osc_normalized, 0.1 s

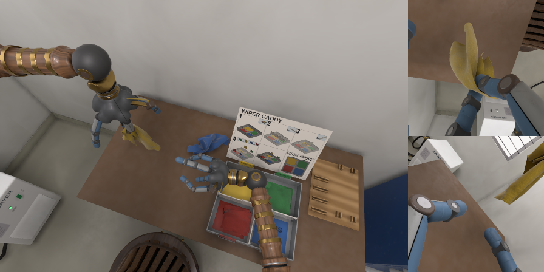R 521 -97 235, -10 98 -19, 99 12 9, 45, tips 0 -32 179, 146 0 157, 0 32 179, -146 0 158. L 544 108 448, -1 1 -100, -58 -81 0, 0, tips 0 9 179, 115 0 178, -8 -5 181, -116 0 177. Base. Camera 257 -259 1090, 45 15 -88, 31 -95 0

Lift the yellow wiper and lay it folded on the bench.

[-0.007, 0.010, 0.005, 0.066, 0.040, -0.038, 0.54, 0.000, 0.000, 0.000, 0.000, 0.000, 0.000, 0.000, 0.000, 0.000, 0.000, 0.000, 0.000, -0.036, -0.023, 0.067, 0.001, -0.004, -0.025, 0.99, 0.000, 0.000, 0.000, 0.000, 0.000, 0.000, 0.000, 0.000, 0.000, 0.000, 0.000, 0.000, 0.000, 0.000, 0.000]
